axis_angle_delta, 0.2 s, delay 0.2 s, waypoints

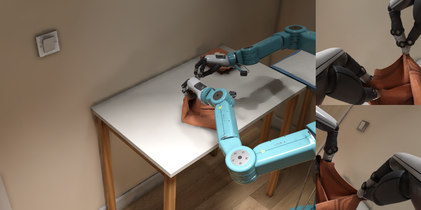R 663 -51 155, 51 33 -80, 77 25 59, 0, tips 13 49 123, 21 45 124, 3 53 127. L 665 56 138, 50 -34 -80, -77 26 -59, 0, tips 15 -38 125, 22 -51 126, 5 -50 125. Base. Camera 182 1312 1097, 35 -71 -60, -90 -44 0

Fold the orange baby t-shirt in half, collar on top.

right position: -2.9 0.0 -0.6; rotation: -0.26 0.97 0.00 2.0; thumb: 0.8 3.2 -2.0; index: -0.4 -2.3 -1.3; middle: 0.2 -1.5 -0.9
left position: -2.6 -0.2 -0.5; rotation: 0.20 0.98 -0.01 1.5; thumb: 0.6 -4.2 -2.3; index: -0.4 2.8 -1.5; middle: 0.0 1.2 -0.7
base: 0.0 0.0 0.0
